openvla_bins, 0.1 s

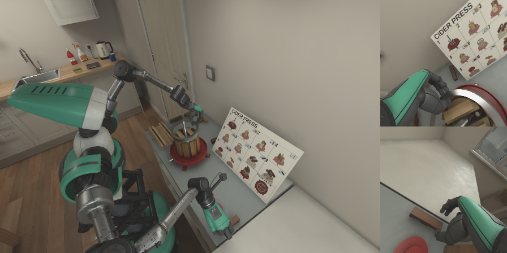R 132 401 700, 19 72 67, 51 51 -69, 44, tips 15 17 124, 24 76 125, 6 77 125, -10 40 66, -21 39 59. L 32 -20 970, -3 81 58, -85 28 -44, 12, tips 15 -30 124, 23 -58 125, 6 -57 124, -10 -42 56, -22 -41 51. Base. Camera 831, -11 -76 -64

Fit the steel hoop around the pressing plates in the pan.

128 128 128 128 128 128 116 128 128 128 128 128 128 128 128 128 128 128 128 128 128 128 129 131 130 128 128 128 0 128 128 128 128 128 128 128 128 128 128 128 128 128 128 128 128 128 128
